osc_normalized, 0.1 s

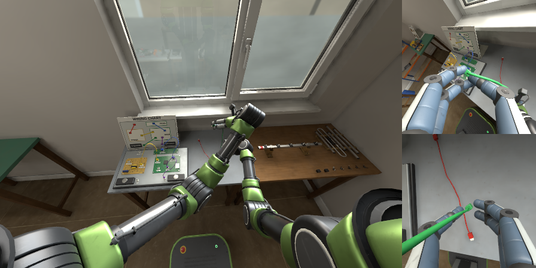R 621 -178 853, 34 22 -92, 8 -98 -20, 18, tips 0 -18 145, 12 17 147, -12 17 146. L 605 -119 1175, 44 68 -59, 42 -74 -53, 0, tips 0 6 142, 12 -12 147, -12 4 142. Base. Camera 113 -8 1668, 67 -5 -74, -7 -100 0

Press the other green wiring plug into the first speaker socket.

[0.000, 0.000, 0.000, 0.000, 0.000, 0.000, 0.71, 0.000, 0.000, 0.000, 0.000, 0.000, 0.000, 0.000, 0.000, 0.000, 0.000, 0.000, 0.000, 0.000, 0.000, 0.000, 1.00, 0.000, 0.000, 0.000, 0.000, 0.000, 0.000, 0.000, 0.000, 0.000, 0.000, 0.000, 0.000]
